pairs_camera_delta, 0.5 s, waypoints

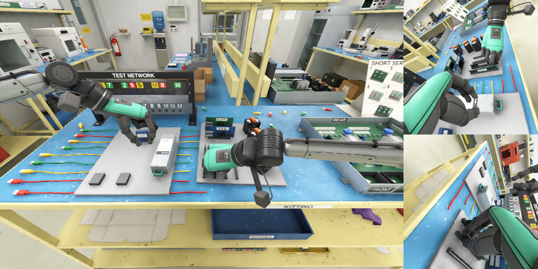R 44 113 495, 3 39 92, -100 -2 4, 1, tips 15 38 125, 25 54 126, 6 54 127, -10 40 66, -21 39 59. L -170 17 443, 9 82 56, -90 31 -31, 15, tips 15 -32 125, 24 -62 126, 6 -62 126, -10 -40 66, -21 -39 60. Base. Camera 432, 0 -79 -62

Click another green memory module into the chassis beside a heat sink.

R: position x=-9 y=-43 z=-42 rotation rx=+0.0 ry=-0.2 rz=-0.1 grip=-1 thumb thumb_x=+3 thumb_y=+26 thumb_z=-12 index index_x=-4 index_y=-11 index_z=-6 middle middle_x=-1 middle_y=-12 middle_z=-8 ring ring_x=+0 ring_y=+0 ring_z=-5 little little_x=+1 little_y=+0 little_z=-3 | L: position x=+121 y=-56 z=+36 rotation rx=-4.6 ry=+17.5 rz=+5.2 grip=+1 thumb thumb_x=+0 thumb_y=+0 thumb_z=+0 index index_x=+0 index_y=+0 index_z=+0 middle middle_x=+0 middle_y=+0 middle_z=+0 ring ring_x=+0 ring_y=+0 ring_z=+0 little little_x=+0 little_y=+0 little_z=-1 | base forward=+0 left=+0 turn_left=+0.0
